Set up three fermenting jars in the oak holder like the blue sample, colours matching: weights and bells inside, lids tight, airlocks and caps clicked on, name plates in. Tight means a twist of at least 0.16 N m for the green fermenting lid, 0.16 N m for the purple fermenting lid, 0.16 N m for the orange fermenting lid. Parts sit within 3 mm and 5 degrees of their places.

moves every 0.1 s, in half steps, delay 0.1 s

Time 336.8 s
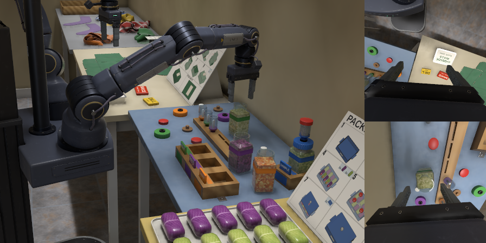C523 R558651665500600500412500452076e504585609 L432617725500600500449500586110e358550702

hold
hold
R498498495
hold
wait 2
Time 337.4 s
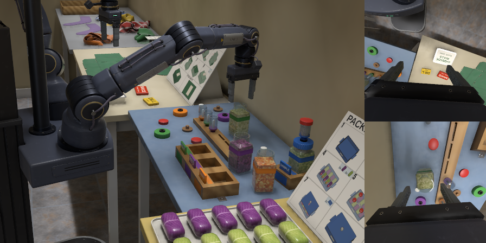C523 R558651665500600500412500452076e504584609 L432617725500600500449500586110e358550702

R499508497
R499520497
R499532497
R498538499
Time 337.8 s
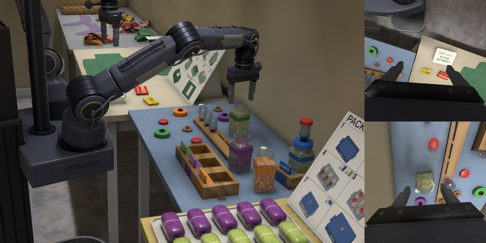C523 R559653664500600500412500452076e504585609 L432617725500600500449500586110e358550702

R498544499
R498546499
R498540499
R498526499
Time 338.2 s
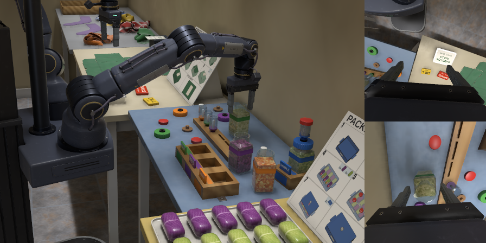C523 R559663664500600500412500452076e506588609 L432617725500600500449500586110e358550702

R498512499
hold
hold
R498498499500500500471
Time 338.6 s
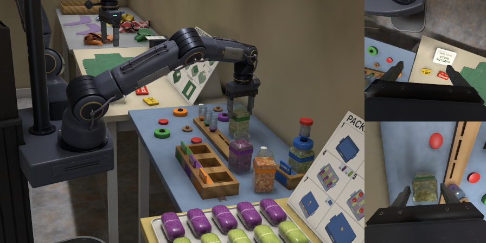C523 R559667664500600500412500452076e506589609 L432617725500600500449500586110e358550702

hold
hold
hold
hold
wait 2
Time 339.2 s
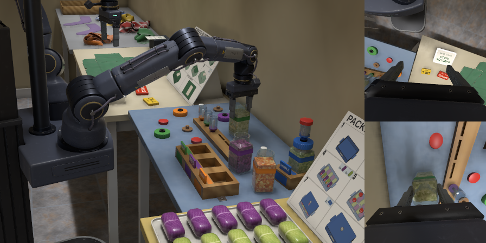C523 R559667664500600500412500452058e506589609 L432617725500600500449500586110e358550702

hold
R499478497
R496454495500502500500e496488491
R489428486502504501500e488472480
R479414471500506500500e478454468
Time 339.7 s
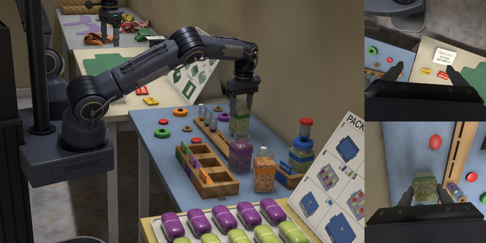C523 R558663664500600499412500453058e506588608 L432617725500600500449500586110e358550702

R466420453501508498500e470440453
R455432439501508498500
R449452424500508500500
R445466420499508502500
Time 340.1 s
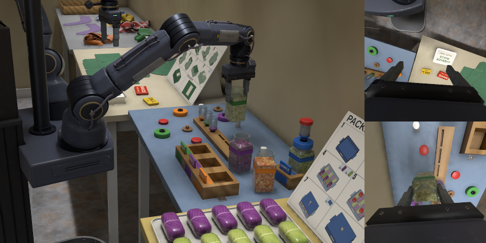C523 R552647655501600500409501457058e499576597 L432617725500600500449500586110e358550702

R443482419499508502500
R443490419500506500500
R441500418500506500500
R440506415500508500500
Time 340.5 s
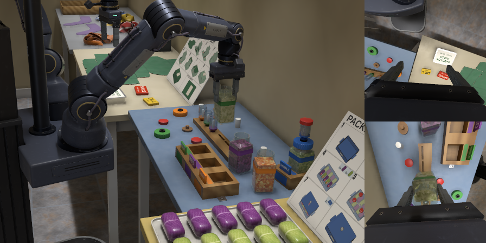C523 R540643638501600500407501462058e488564583 L432617725500600500449500586110e358550702

R443514419499508502500
R444518421499508502500
R450526427500506500500
R454530436500506500500
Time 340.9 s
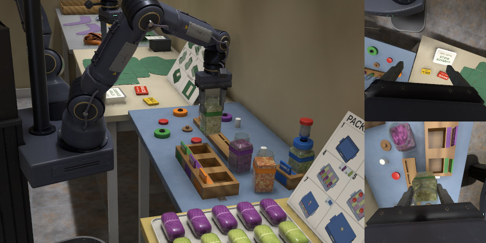C523 R528647620500600500405500468058e474557572 L432617725500600500449500586110e358550702

R467530456
R483524476
R494512490500502500500
hold
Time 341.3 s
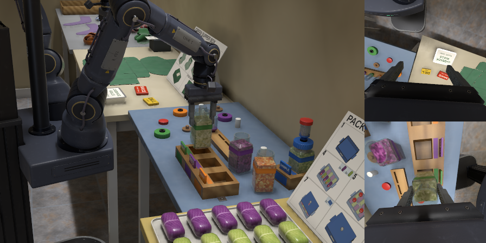C523 R521654610500600500405500470058e468554569 L432617725500600500449500586110e358550702

hold
hold
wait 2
R499496502
hold
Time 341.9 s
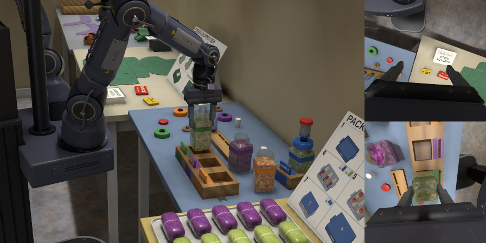C523 R521654610500600500404500471058e468554569 L432617725500600500449500586110e358550702

hold
R497496501
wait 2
R498498499
R498502499
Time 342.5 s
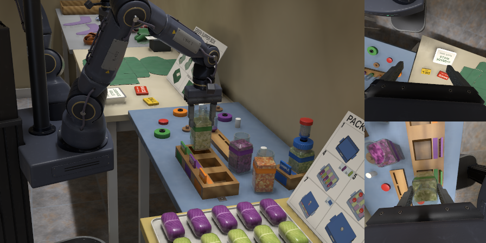C523 R521654610500600500404500471058e468554569 L432617725500600500449500586110e358550702

R498506499
R498508499
R498508499
R498508499
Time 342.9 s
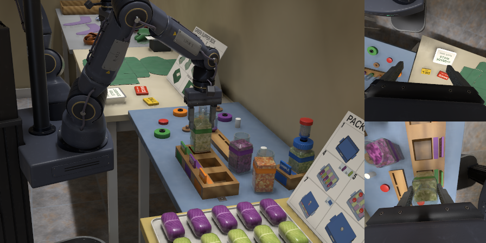C523 R521656610500600500404500471058e469555569 L432617725500600500449500586110e358550702

R497506501
R497506501
R498506499
R498506499
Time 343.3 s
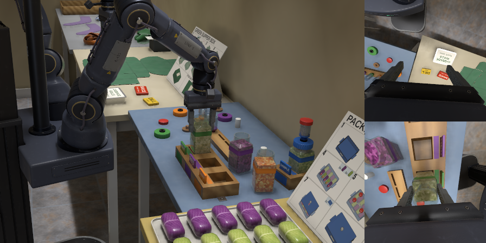C523 R521659610500600500404500471058e470555569 L432617725500600500449500586110e358550702

R498508499
R498508499
R498506499
R498506499
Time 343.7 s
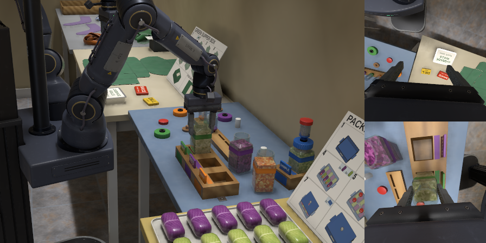C523 R521661610500600500404500471058e472556570 L432617725500600500449500586110e358550702

R498508499
R497506501
R497506501
R498506499
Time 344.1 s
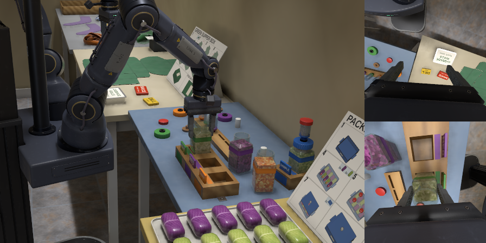C523 R521664610500600500404500471058e473557570 L432617725500600500449500586110e358550702

R498504499
hold
hold
R498496499
hold
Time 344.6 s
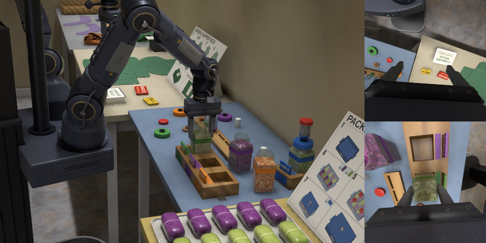C523 R521665610500600500404500471058e474557570 L432617725500600500449500586110e358550702

hold
hold
R498498499500500500518
hold
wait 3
